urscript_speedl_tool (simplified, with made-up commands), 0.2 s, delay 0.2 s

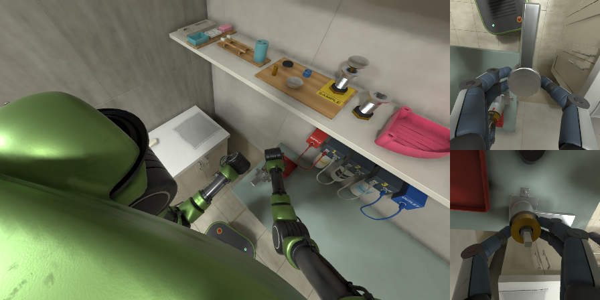R 264 856 404, -4 100 -6, -57 -7 -82, 38, tips 0 -28 144, 12 27 146, -12 28 147. L 17 786 326, 4 100 -4, -68 6 73, 41, tips 0 30 145, 12 -29 146, -12 -27 146. Base. Camera 976, 0 85 53, 100 0 0

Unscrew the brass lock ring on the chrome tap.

right: speedl(in_tool([0.000, 0.005, 0.000, 0.00, -0.08, 1.04]), a=5)
right: rq_move(165)
right: set_thumb([0.000, -0.014, 0.000])
right: set_index([0.000, 0.013, 0.002])
right: set_middle([0.000, 0.014, 0.002])
left: speedl(in_tool([0.000, 0.000, 0.000, 0.00, 0.00, 0.00]), a=5)
left: rq_move(202)
left: set_thumb([0.000, 0.000, 0.000])
left: set_index([0.000, 0.000, 0.000])
left: set_middle([0.000, 0.000, 0.000])
set_base([0.000, 0.000, 0.00])
